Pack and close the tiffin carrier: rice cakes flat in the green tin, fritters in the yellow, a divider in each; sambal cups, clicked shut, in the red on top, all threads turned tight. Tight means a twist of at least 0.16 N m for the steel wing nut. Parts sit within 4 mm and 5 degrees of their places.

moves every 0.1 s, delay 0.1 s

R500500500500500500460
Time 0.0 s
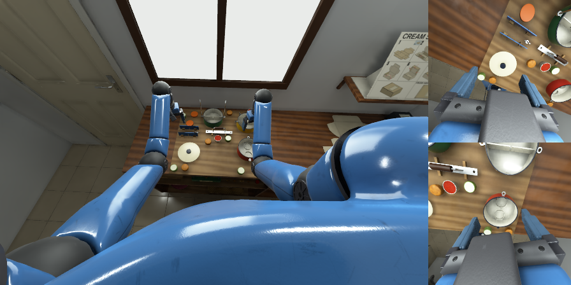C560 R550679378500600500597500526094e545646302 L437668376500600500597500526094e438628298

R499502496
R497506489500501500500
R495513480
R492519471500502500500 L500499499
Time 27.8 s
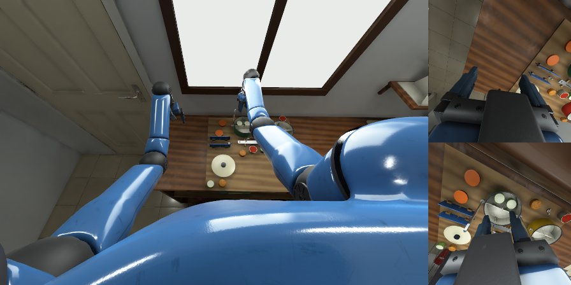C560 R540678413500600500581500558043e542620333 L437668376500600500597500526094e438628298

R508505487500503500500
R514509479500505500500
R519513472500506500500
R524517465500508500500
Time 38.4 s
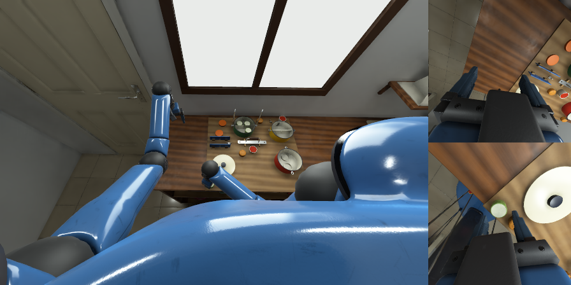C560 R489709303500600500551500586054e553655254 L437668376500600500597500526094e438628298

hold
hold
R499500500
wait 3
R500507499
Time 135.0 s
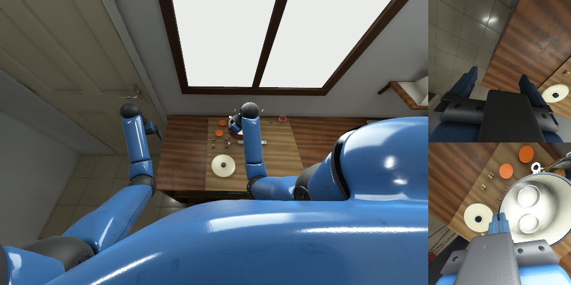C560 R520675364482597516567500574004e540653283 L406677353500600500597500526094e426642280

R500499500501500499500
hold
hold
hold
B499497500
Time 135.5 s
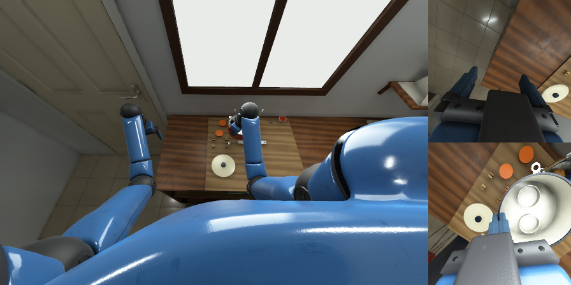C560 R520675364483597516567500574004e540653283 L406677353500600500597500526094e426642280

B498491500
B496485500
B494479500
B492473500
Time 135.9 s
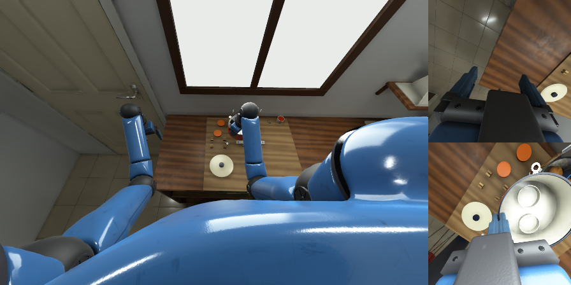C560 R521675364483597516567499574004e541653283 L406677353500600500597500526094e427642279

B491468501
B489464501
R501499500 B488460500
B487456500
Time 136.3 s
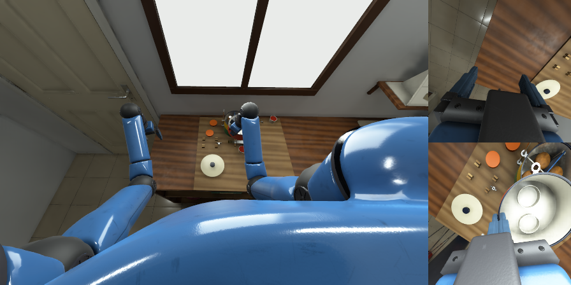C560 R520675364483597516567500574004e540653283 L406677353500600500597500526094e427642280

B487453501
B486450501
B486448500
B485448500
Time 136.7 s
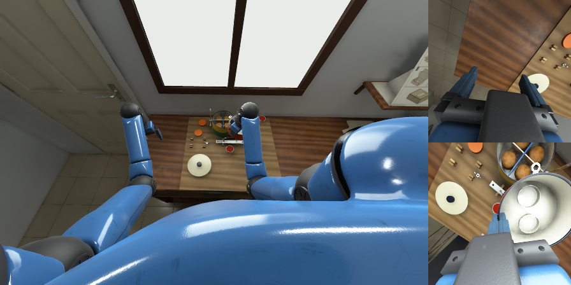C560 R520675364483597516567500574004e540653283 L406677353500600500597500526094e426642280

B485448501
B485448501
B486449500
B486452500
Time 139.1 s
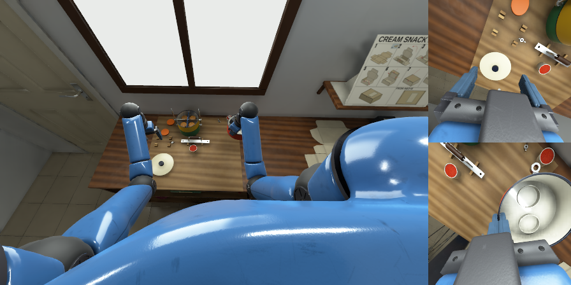C560 R517675364482597516565500576004e539653284 L406677353500600500597500526094e426642280

R469494501500490499500
R459493501500487500500
R451492501501486500500
R448492501501485500500
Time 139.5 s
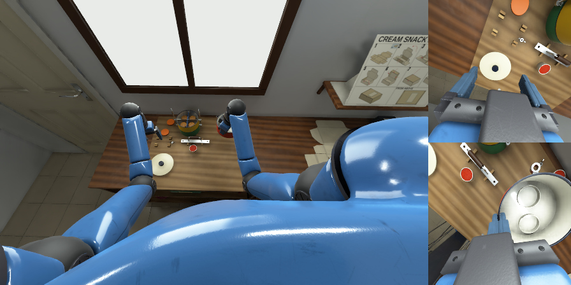C560 R500672364480597512550499587004e534651289 L406677353500600500597500526094e426642280

R447491502500484500500
R446491502500484501500
R447491501501484501500
R447491501501484500500
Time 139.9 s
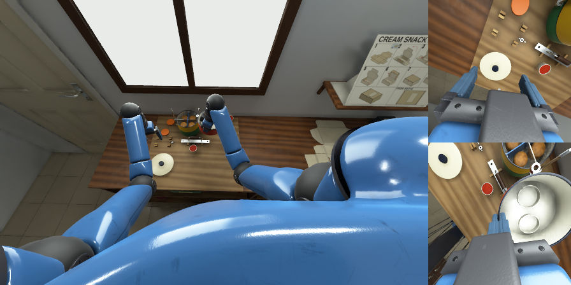C560 R476669365477597506527500596004e524646297 L406677353500600500597500526094e426642279

R447491503501484500500
R450492508501485500500
R456493514501486501500
R467495525501489501500
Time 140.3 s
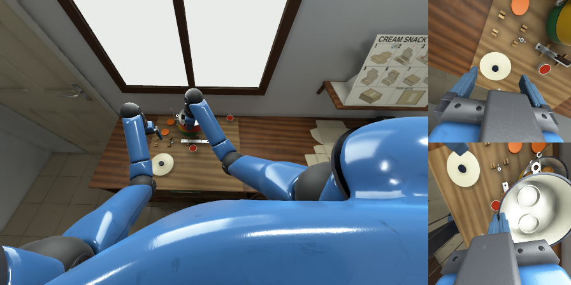C560 R454666369476597501504500600004e511637307 L406677353500600500597500526094e426642280

R478498533501493500500
R490499537501496500500
R498500536
R501500528
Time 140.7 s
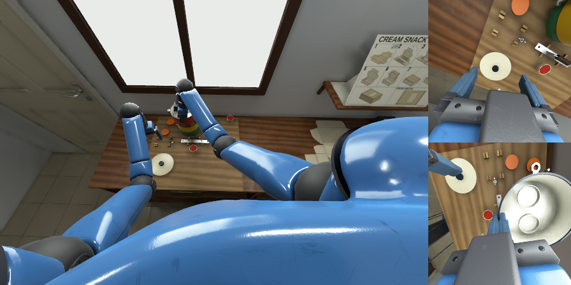C560 R447666383476597498496501600004e505624318 L406677353500600500597500526094e426642279

R503500519
R503499509
hold
hold
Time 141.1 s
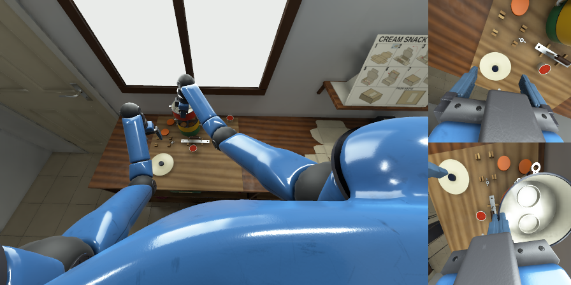C560 R448667388476597499496500600004e504621321 L406677353500600500597500526094e426642279

hold
R500499501
hold
R500500500501500501500
R501502500
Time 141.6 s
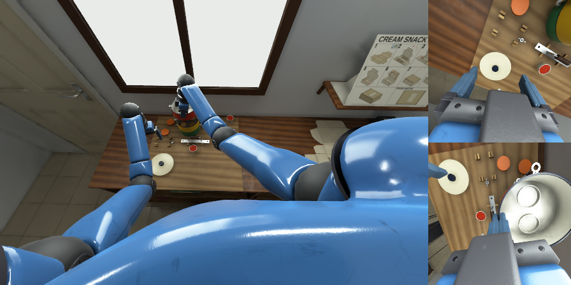C560 R448667388476597499496500600004e505621321 L406677353500600500597500526094e426642279

R501504500
R501504500501500500500
R500504501
R500505501
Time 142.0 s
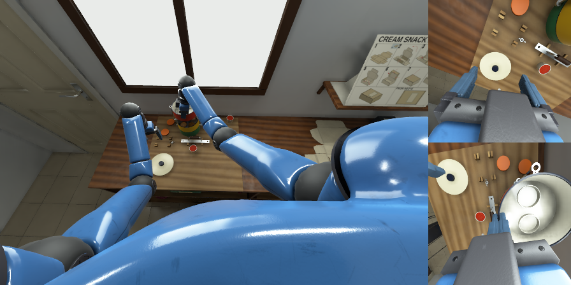C560 R448669388476597500496499600004e505621321 L406677353500600500597500526094e426642280

R500505500
R501504499
R501504499
R501506499
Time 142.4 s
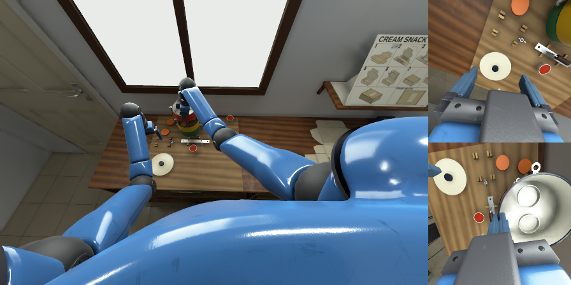C560 R448671389475597501496498600004e505622321 L406677353500600500597500526094e426642280

hold
R500498500500500499500
hold
hold
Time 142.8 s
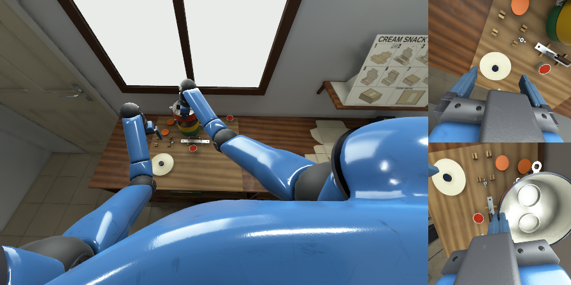C560 R448672389475597501496498600004e505622321 L406677353500600500597500526094e426642280

R500498500
hold
hold
R501494499500499500500
R501491499500499499500
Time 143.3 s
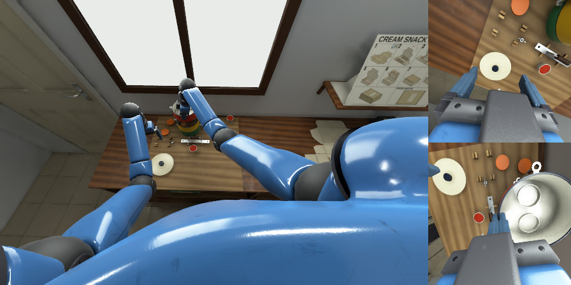C560 R448671388475597500496499600004e505622321 L406677353500600500597500526094e426642280

R501493499500499498500
R502497499500498496500
hold
hold
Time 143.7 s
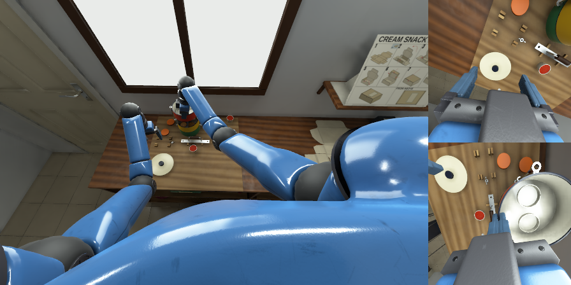C560 R449669388479598499494500600004e504620322 L406677353500600500597500526094e426642280

R500499499
hold
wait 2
R500500500
R500502500
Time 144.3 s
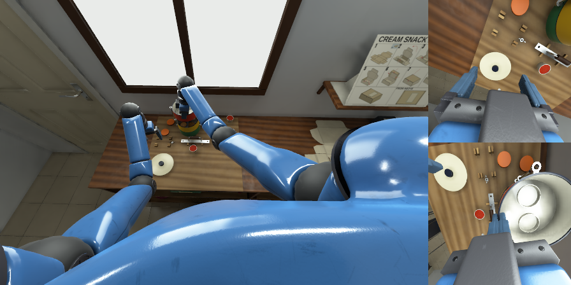C560 R449669388479598499494500600004e504620322 L406677353500600500597500526094e426642280

R500504500
R500505499
R500505499
R500504500
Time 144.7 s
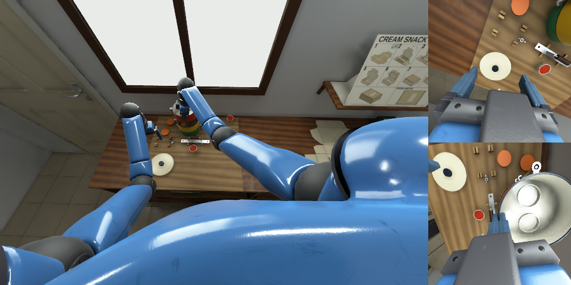C560 R449672388479598499494500600004e504620321 L406677353500600500597500526094e426642279

R500501500501500500500
hold
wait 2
R500499500
R500501500
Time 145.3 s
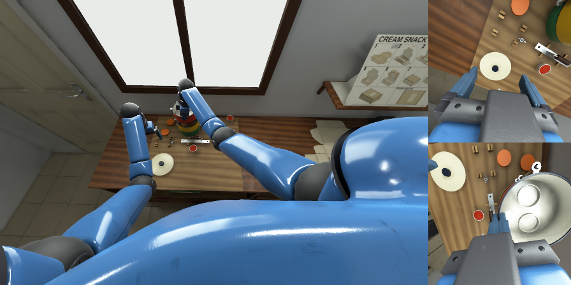C560 R449673388479598499494499600004e504621321 L406677353500600500597500526094e426642280

R500507500501500501500
R500513500
R500518500501500500500
R500517500
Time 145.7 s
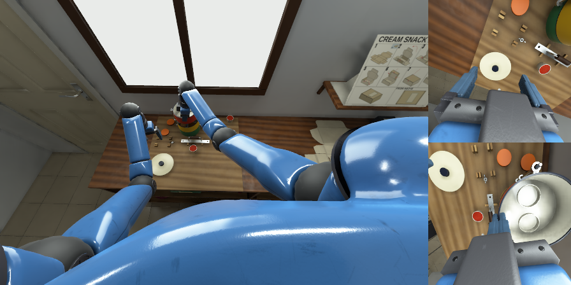C560 R449677388479598500494499600004e504621321 L406677353500600500597500526094e426642280

R500513500
R500509500
R500506500
R500505500
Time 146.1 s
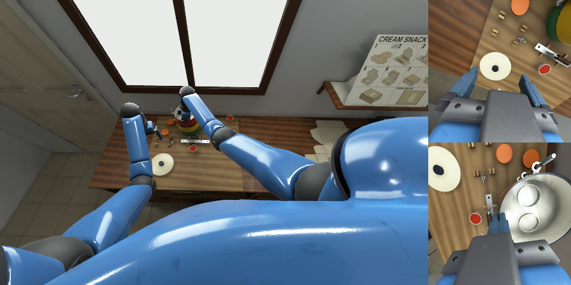C560 R449683388479598500494499600004e504621321 L406677353500600500597500526094e426642279

R500502500
hold
hold
R500500499500500500516
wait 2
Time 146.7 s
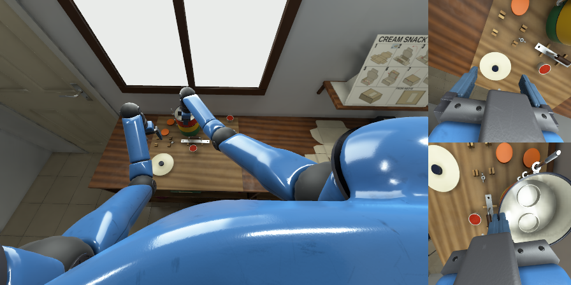C560 R448684388479598500494499600004e504621321 L406677353500600500597500526094e426642280

hold
hold
R500500500
hold
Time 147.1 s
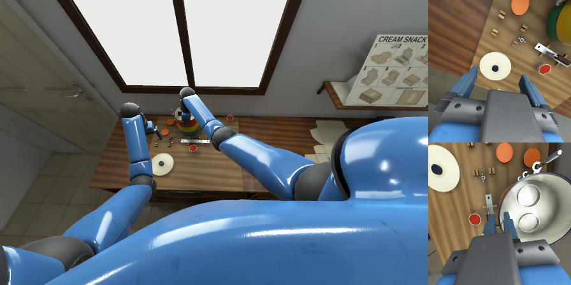C560 R448684388479598500494499600020e504621321 L406677353500600500597500526094e426642280

hold
R500493500 L493502497501498500478
R500486500 L485505493501497501500
R500480500 L476508489502495502500
R500477499 L467511485503492502500
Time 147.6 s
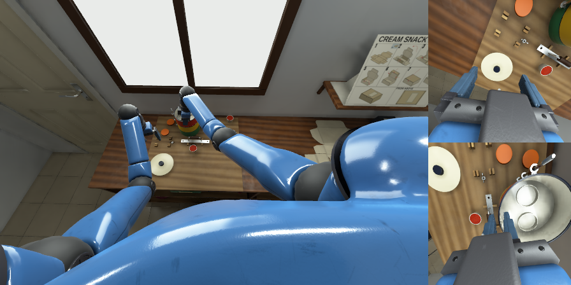C560 R448680388479598500494499600020e504621321 L401678351499600501596501529090e424643277

R500474499 L458515481503490503500
R500472499 L452517479504489503500
R500470500 L450518478504489503500
R500470500 L450518478504489504500
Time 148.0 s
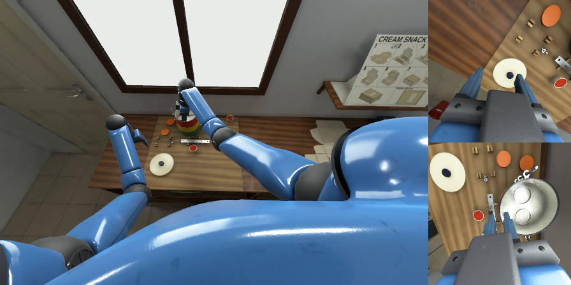C560 R449669388479598500494498600020e504620321 L383685343495600506590502544072e420646269

R500476500 L450517478504488504500
R500484500 L450517478504488504500
R500492500 L449518478504489504500
L449518478505489504500
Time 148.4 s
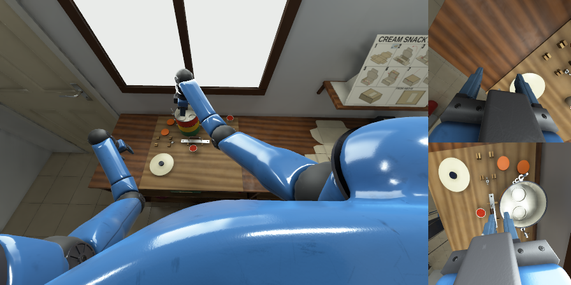C560 R448659388479598500494498600020e503619323 L360693333488599510581503559072e414647264

L449517478505488504500
L449517478504488504500
L449517477504488504500
L449517478504489504500
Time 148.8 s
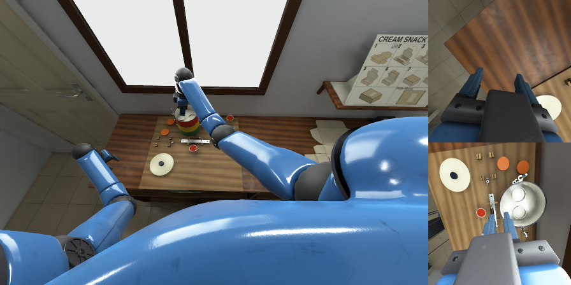C560 R448659388479598500494499600020e503619323 L338701323481597514569503573072e407645261

L450517478504489503500
L451516479504489503500
L457514481504490504500
L464511484503492503500
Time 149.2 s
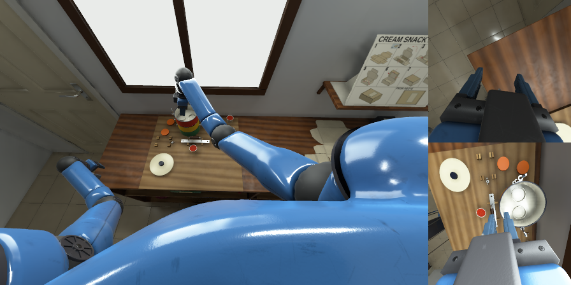C560 R448659388479598500494499600020e503619323 L316709314474595516556501583072e396640260

L474507489502494502500
L484504494502496502500
L493502497
hold
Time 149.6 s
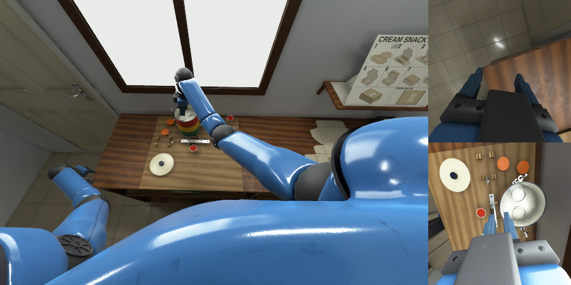C560 R448659388479598500494499600020e503619323 L306713309471594517549499587072e391637261

hold
hold
hold
L500500500
B500499497
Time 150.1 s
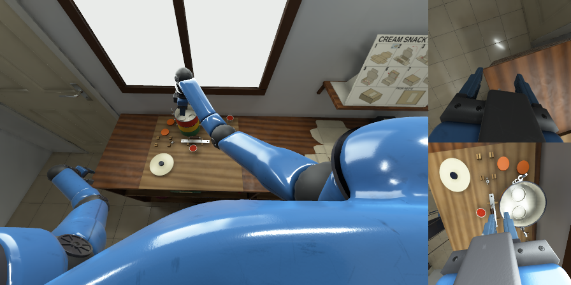C560 R448659388479598500494499600020e503619323 L306712309470594517549500587072e391637261

B500496487
B500492474
B499488461
B499485450
